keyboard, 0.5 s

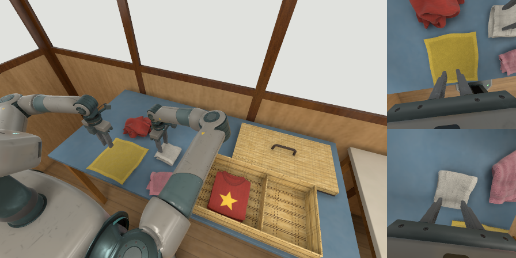R -173 815 639, 0 100 1, -35 1 -94, 59. L -447 726 581, 0 100 0, 93 0 -38, 30. Base. Camera 1658, 1 72 69, 100 -1 0

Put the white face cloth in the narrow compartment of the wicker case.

R> d1 f2 e1 z5
